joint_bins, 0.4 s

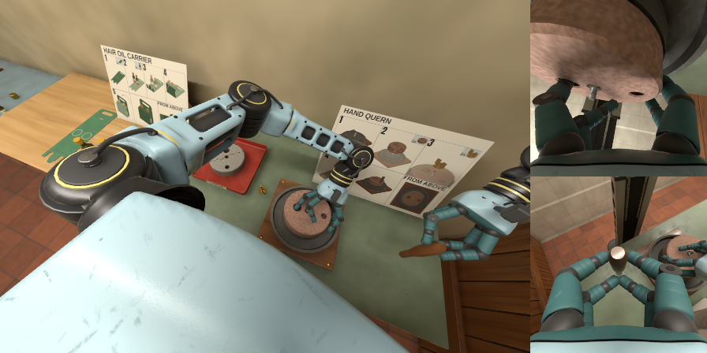R joints 83 46 -90 85 -53 113 151, 374 -204 251, -73 19 -66, 25 97 0, 20, tips 19 -19 130, 19 17 130, -19 6 127, -19 -6 127. L joints 77 12 -106 75 -60 87 -14, 337 15 99, -65 -4 -76, 26 -95 -17, 108, tips 18 59 133, 19 -65 130, -19 -8 125, -19 49 132. Torso joints 742. Base. Head 37 60. Camera 108 38 646, 40 31 -86, 60 -80 0

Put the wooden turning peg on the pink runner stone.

134 116 116 127 135 115 133 11 128 128 128 128 128 128 128 128 128 128 128 128 144 134 132 145 138 133 141 255 128 124 128 128 129 129 128 112 130 128 125 129 130 128 128 128 128 128
